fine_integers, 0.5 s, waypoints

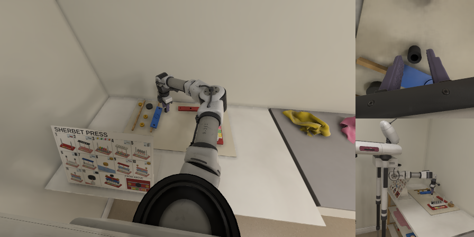R 847 166 847, 1 -1 -100, -75 -66 0, 40. Base. Head 7 50. Camera 247 9 1462, 64 8 -77, 12 -99 0
84717,16639,84704,28632,-12879,130,3985,0,0,0,1216,8713

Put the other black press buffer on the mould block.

84717,16639,83304,28639,-12876,134,3985,-16,14,0,1214,8711
